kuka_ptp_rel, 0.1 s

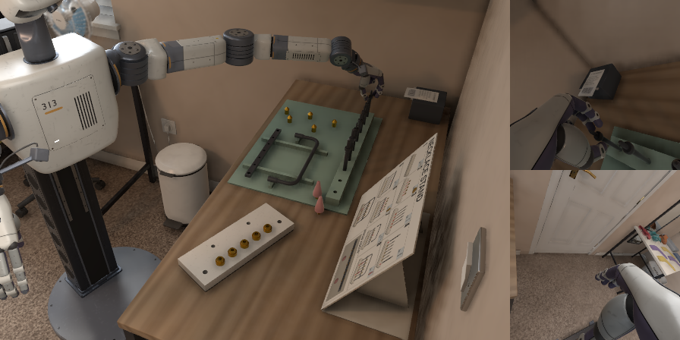R joints 90 71 -68 135 -112 103 -100, 442 -299 241, 0 0 -100, 91 -41 0, 96, tips 15 -12 123, 21 106 124, 4 106 125, -13 107 122, -28 104 102. L joints 75 75 -75 35 62 -47 36, 479 882 118, 6 14 -99, -42 -90 -15, 22, tips 15 -29 124, 24 -65 125, 6 -66 125, -10 -40 66, -22 -39 59. Torso joints 635. Base. Camera 1135 -402 897, -54 57 -62, 73 68 -1

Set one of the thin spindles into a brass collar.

R: PTP_REL {A1 0.01, A2 -0.11, A3 -0.03, A4 -0.05, A5 -0.03, A6 0.06, A7 0.03}
L: PTP_REL {A1 0.01, A2 -0.17, A3 0.02, A4 -0.32, A5 0.09, A6 0.07, A7 -0.20}
